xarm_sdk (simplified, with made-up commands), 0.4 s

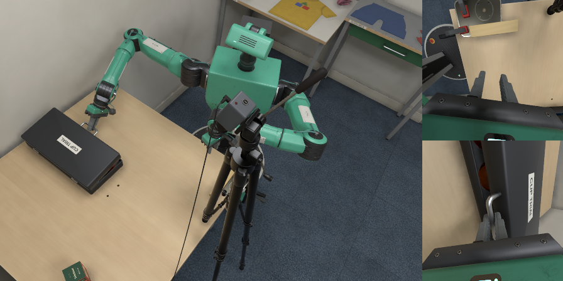R 388 -669 99, 58 -24 -78, 72 -29 63, 10. L 423 -62 226, -1 0 -100, 79 -61 -1, 30. Base. Camera 1241 -16 1418, -58 -4 -81, -22 97 11
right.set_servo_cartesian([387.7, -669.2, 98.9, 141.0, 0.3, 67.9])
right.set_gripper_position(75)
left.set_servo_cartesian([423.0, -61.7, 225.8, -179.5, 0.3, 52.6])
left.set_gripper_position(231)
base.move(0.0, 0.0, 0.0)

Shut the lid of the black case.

right.set_servo_cartesian([386.2, -669.2, 97.5, 141.0, 0.3, 67.9])
right.set_gripper_position(46)
left.set_servo_cartesian([422.6, -61.7, 226.0, -179.5, 0.3, 52.6])
base.move(-0.1, 0.0, 0.0)
